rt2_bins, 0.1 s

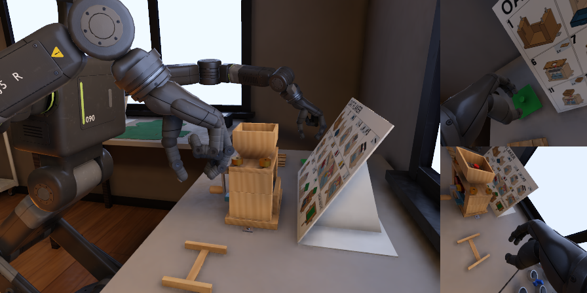R 495 -316 223, 0 0 -100, 84 54 0, 27, tips 15 26 125, 24 68 126, 6 68 125, -10 40 66, -21 39 60. L 682 347 123, -1 0 -100, -98 -18 0, 34, tips 15 -23 125, 24 -72 125, 6 -72 126, -10 -40 66, -21 -39 60. Base. Camera 640 -703 377, -26 93 -28, 97 26 -2

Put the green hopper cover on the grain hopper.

0 128 128 128 128 128 128 183 128 128 128 128 128 128 128 128 128 128 128 128 128 128 128 134 132 118 128 128 128 165 128 128 128 128 128 128 128 128 128 128 128 128 128 128 128 128 128 128
